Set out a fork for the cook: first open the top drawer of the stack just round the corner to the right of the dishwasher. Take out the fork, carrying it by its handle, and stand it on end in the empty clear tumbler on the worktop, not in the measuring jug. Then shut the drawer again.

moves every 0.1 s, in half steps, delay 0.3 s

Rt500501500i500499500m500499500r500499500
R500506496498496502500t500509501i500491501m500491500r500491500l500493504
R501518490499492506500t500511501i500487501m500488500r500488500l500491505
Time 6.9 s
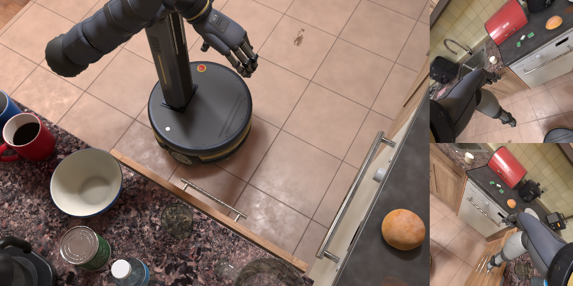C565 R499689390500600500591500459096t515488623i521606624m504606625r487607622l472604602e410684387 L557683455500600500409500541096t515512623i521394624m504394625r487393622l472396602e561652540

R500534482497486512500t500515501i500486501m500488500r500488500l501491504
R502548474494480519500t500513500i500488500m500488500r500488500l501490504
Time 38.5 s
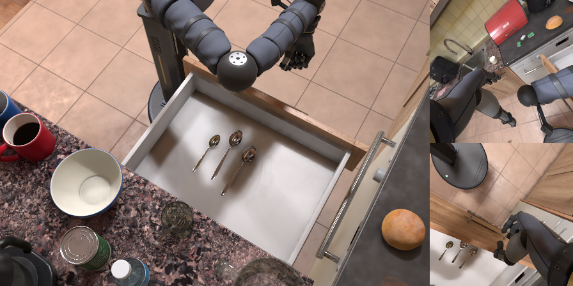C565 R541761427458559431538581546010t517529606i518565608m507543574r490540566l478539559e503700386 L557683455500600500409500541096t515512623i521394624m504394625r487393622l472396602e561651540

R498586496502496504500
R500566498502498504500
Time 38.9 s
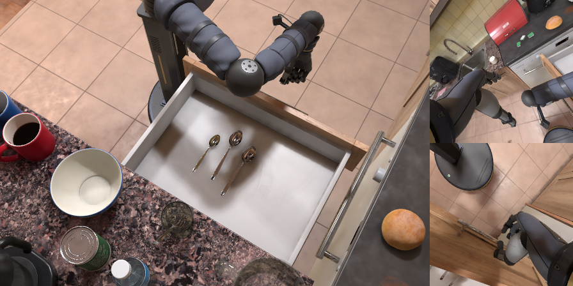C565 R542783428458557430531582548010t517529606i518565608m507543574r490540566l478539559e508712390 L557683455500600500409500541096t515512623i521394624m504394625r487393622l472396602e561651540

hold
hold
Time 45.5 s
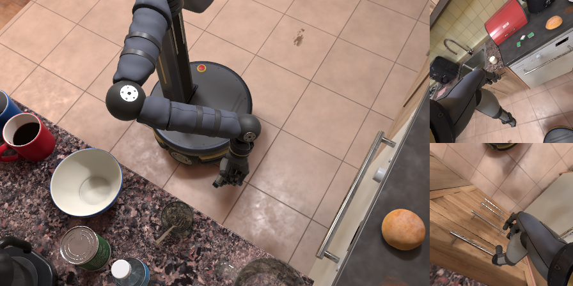C565 R490782343453544423523590537025t516519606i517575608m507543574r490540566l479539559e438708372 L557683455500600500409500541096t515512623i521394624m504394625r487393622l472396602e561651540

hold
hold
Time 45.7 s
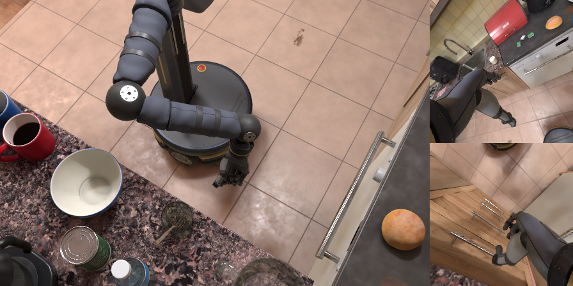C565 R490782343453544423523590537025t516519606i517575608m507543574r490540566l479539559e438708372 L557683455500600500409500541096t515512623i521394624m504394625r487393622l472396602e561651540

hold
hold
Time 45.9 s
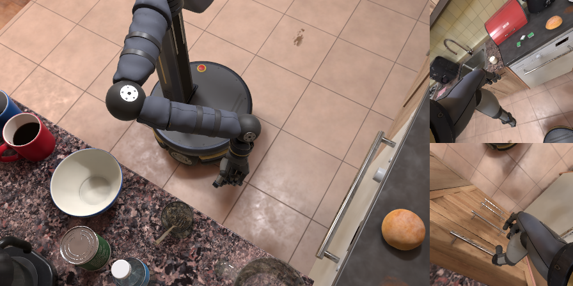C565 R490782343453544423523590537025t516519606i517575608m507543574r490540566l479539559e438708372 L557683455500600500409500541096t515512623i521394624m504394625r487393622l472396602e561651540

hold
hold
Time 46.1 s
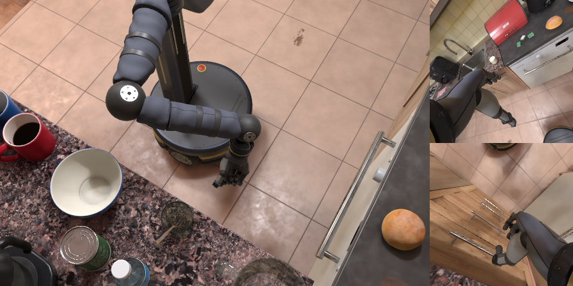C565 R490782343453544423523590537025t516519606i517575608m507543574r490540566l479539559e438708372 L557683455500600500409500541096t515512623i521394624m504394625r487393622l472396602e561651540

done
